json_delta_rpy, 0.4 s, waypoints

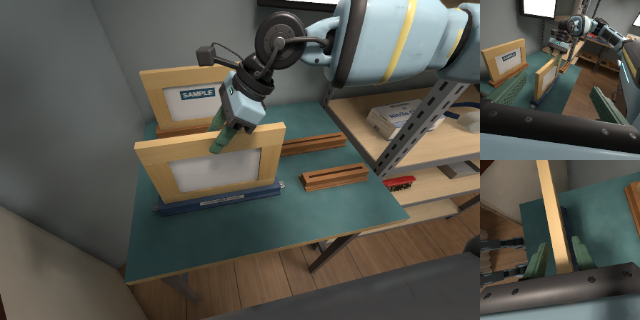R 498 -29 223, 0 55 -84, 100 -1 0, 41. L 347 302 393, 33 -91 -25, -94 -34 -1, 110. Base. Head -12 49. Camera 188 -16 512, 64 -13 -76, -21 -98 0

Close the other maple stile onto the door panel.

{"right": {"position": {"x": -1.6, "y": -8.0, "z": 23.8}, "rotation": {"roll": 0.1, "pitch": 0.1, "yaw": -0.1}}}
